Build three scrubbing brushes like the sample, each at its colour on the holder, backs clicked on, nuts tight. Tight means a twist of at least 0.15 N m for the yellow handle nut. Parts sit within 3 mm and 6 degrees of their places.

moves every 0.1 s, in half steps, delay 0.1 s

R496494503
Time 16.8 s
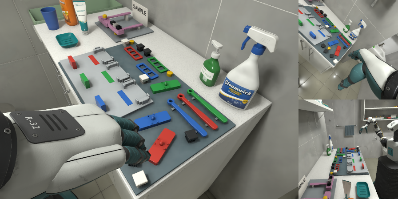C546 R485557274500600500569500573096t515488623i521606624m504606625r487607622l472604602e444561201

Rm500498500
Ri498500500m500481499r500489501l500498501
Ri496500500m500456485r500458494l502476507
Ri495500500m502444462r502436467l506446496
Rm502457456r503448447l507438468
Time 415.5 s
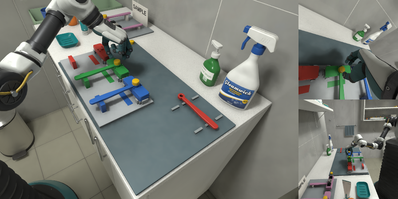C546 R478594397500600501600500509028t515526624i524569625m506569625r490540566l479539559e415576331

R596496431511480501500t500498501i500499501m500499501r500500501l500500501
R606496425513478502500t500503500i500498500m500498500r500501500l500500499
R607496423512476503500t500497501i501500500m500500501r500500501l500500501
R607494423510476503500
R606494425512476503500m500501500
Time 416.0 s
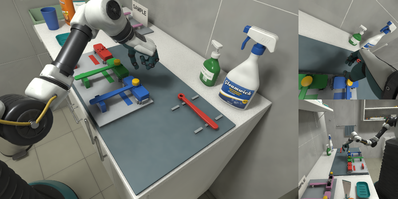C546 R503593381497600509596500527022t515529624i523567625m506567625r490540566l479539559e439578308

R608496426512476503500
R609502424512476503500
R609510424511478505500
R600530429511480505500
R591548438511482505500
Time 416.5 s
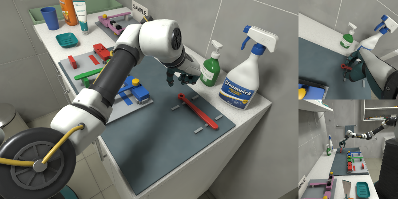C546 R531594362491598517588500547026t515527625i524567625m506568625r490540566l478539560e463563280

R565548454508486502500
R538536472506492501500
R515518487
hold
hold
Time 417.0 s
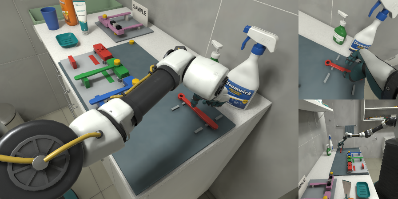C546 R546604351486596522583500556026t515527625i524567625m506568625r490540566l478539560e467557279

hold
hold
R500504500498498499500
R502514501497498501500
R499530502
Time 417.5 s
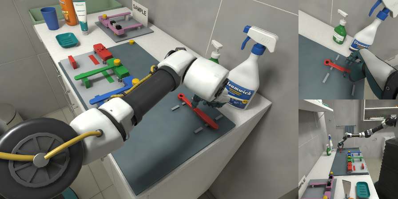C546 R547605351486597521583500556026t515527625i524567625m506568625r490540566l478539560e467557280

R496538500
R496534500
R496522500
R496508498
hold
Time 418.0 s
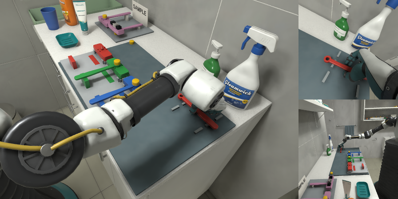C546 R547614351485597521583500556026t515527625i524567625m506568625r490540566l478539560e465560285

hold
Rt500506500i500495500m500495500
Rm500495500
Rt500506500i500495500
Rt500505500i500494500m500495500
Rt500505500i500494500m500495500
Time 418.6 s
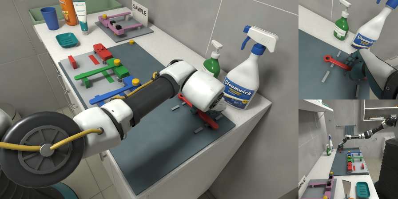C546 R547614351486597521582500557017t515532625i524563626m506565625r490540566l478539560e465560285

Rt500500499i499499500m500495500
Rt500506498i499496499m500498499
Rt501514495i498493497m499495497r500500498l501500498
Rt502522492i498489496m499492496r500500497l501500497
Rt503523492i498488496m499490496
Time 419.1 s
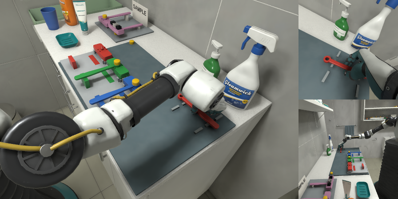C546 R547614351486597521583500556013t515533624i524560626m507563625r490540566l479539560e465560285

Rr500500497l501500497
Ri498488496r500500497
Rl501500498
Rr500500497l500500498
hold
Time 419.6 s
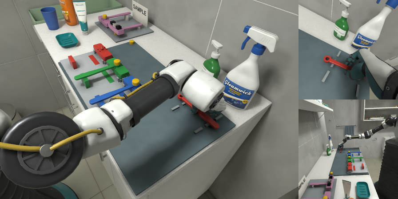C546 R547614351486597521583500556012t515535624i524560626m506562625r490540561l479539555e465560285

Rt502521492r500500497l500500498
hold
R496494500r500501498l500501498
R486484506500508500500
R474468516500518500500
R459448529500532500500t503521492r499501499l500501499
R448434537500542500500
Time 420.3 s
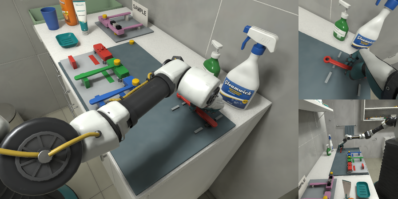C546 R545612353486597521586501552012t514535624i524560626m506562625r491540557l479540552e464561282

R436430544500548500500
R423430556500560500500r500502499l500501499
R412434566500572500500
R405454571500578500500
R404476573500578500500
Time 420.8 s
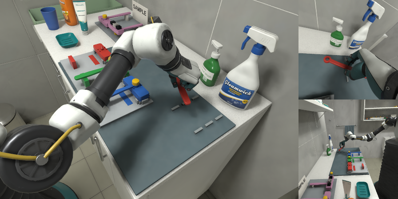C546 R529595365498597525600500506012t514535624i524560626m506562625r490542556l478542551e456571290

R403492575500578500500
R400496576499578502500
R400498576499578502500
R404496573497576501500
R411496568498570499500
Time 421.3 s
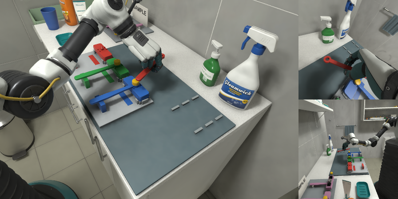C546 R505593384515597521580501440012t515535624i524560626m506562625r490543556l478542551e432572327

R423494558500560500500
R442494541500544500500
R464494523500528500500
hold
hold
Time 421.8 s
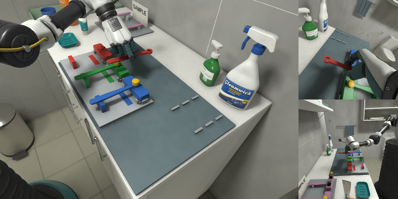C546 R489592397523597511544500410012t515535624i524560626m506562625r490543556l478542551e423555347

R496496498
hold
hold
hold
B499502501
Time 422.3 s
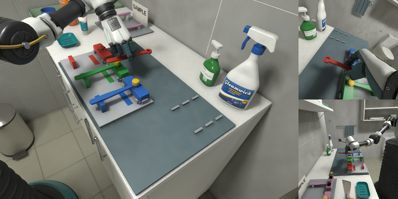C546 R489592397523597511543500410012t515535624i524560626m506562625r490543556l478542551e423554348

B498509505
B496521511
B493534518
B490543523
B489548526
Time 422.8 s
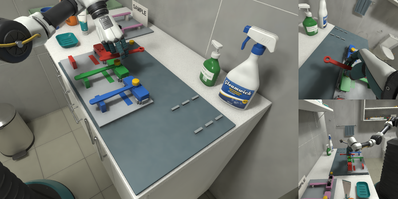C546 R478593402522597512546500411012t515535624i524560626m506562625r490543556l478542551e413554351

B490546525
B491542523
B493532518
B495520512
hold
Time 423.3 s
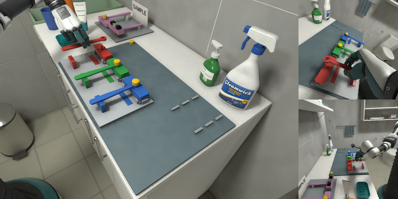C546 R442592416522597513553500415012t515535624i524560626m506562625r490543556l478542551e384554359

hold
hold
hold
hold
hold
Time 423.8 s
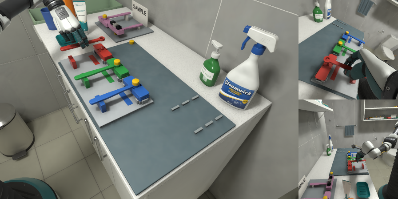C546 R442593417521597514554500416012t515535624i524560626m506562625r490543556l478542551e382554360

hold
R499498497
hold
hold
R498498499
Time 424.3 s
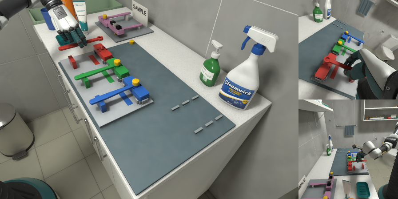C546 R440593417521597514554500416012t515535624i524560626m506562625r490543556l478542551e382554360

R499506497
R500514496
R501520494500502500500
R500520496
R499510497
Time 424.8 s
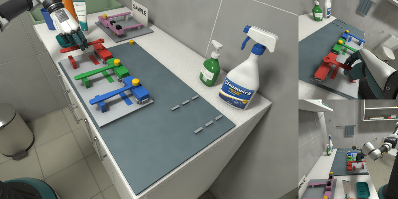C546 R441596417521597514554500416012t515535624i524560626m506562625r490543556l478542551e382555359

hold
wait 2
Rt503520493i498487495
hold
hold
R496502498
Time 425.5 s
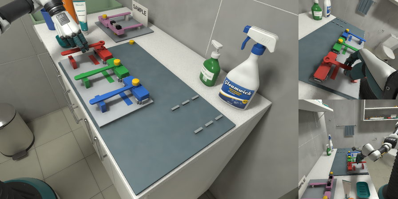C546 R441597416521597514553500415012t514534624i524560626m506562625r490543556l478542551e382555359

R495510497
R495520497
R495526497
R496522498
R496514498
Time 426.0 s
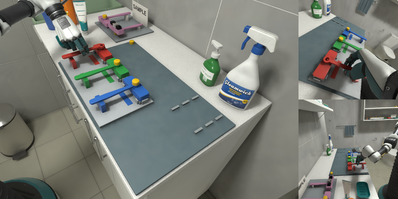C546 R441602416521597513553500415012t514534624i524560625m506562625r490543556l478542551e382555359

hold
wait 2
Rt502511497i499494498m500495498
Rt499500500i500499500m500499500
Rt500498500i500502500m500502500
Rt500496500i500504500m500504500
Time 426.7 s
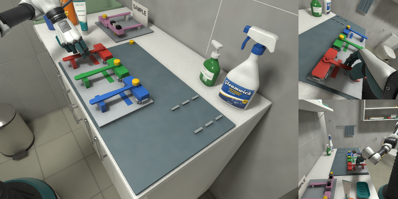C546 R441604416521597514553500415013t515533625i524560626m506562625r490543556l478542551e382555359

Rt500493500i500507500m500507500r500499502l500499501
Rr500497503l501498505
R498496499501502498500t500496500m500502500r500498506l500499504
Rt501499500m500499500r500499504l501498504
Rl500499504
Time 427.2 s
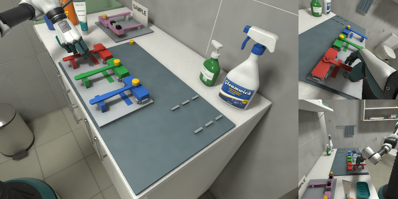C546 R441604416522597514553500415028t514526625i524567626m506569625r490540559l478540554e382555359

Rr500500502l501499504
Rt500501500r500500502
Rr500500502
Rr500500502l500500501
R497494496t500496500i500504500m500504500r500500502
R497482496500498500500r500500502
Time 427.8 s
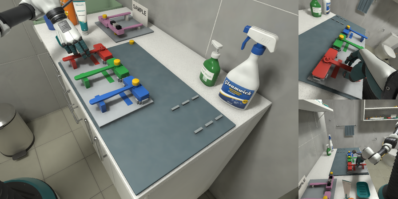C546 R441604417522597514553500415026t515526625i524568626m506567625r490540564l479539559e382555360

R499468497500496500500m500504500
R504456502499488502500
R509452504498474504500
R519464507496458505500
R526484511496444505500
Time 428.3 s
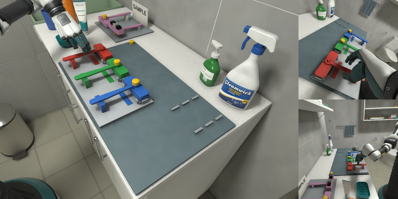C546 R442597417519597515561501420034t515522625i524572626m506572625r490540566l478539559e382557358

R529494514493434505500
R528496516491432505500
R530494517492430503500
R529498519492430503500
R528496516493432501500
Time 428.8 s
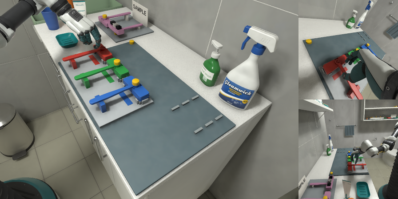C546 R449595421505599516594500465035t515522625i524572626m506572625r490540566l479539559e386564352

R527496518491432500500
R527496518491430500500
R527496518492430498500
R527496518493430496500
R527496518491432496500
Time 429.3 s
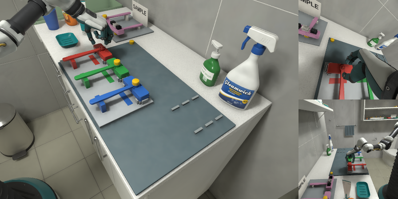C546 R457595426497600508596501527035t515522625i524572626m506572625r490540566l479539559e394565347

R526494515492434494500
R522496513494440495500
R515496510497456496500
R506494505499474497500
R500494500499488497500
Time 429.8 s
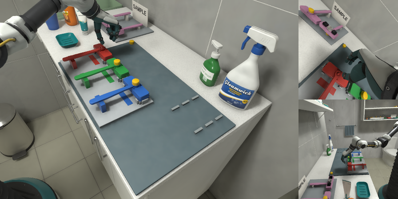C546 R464595430499600500570501572035t515522625i524572626m506572625r490540566l479539559e403560346

R498494499501496498500
hold
hold
hold
B502499500
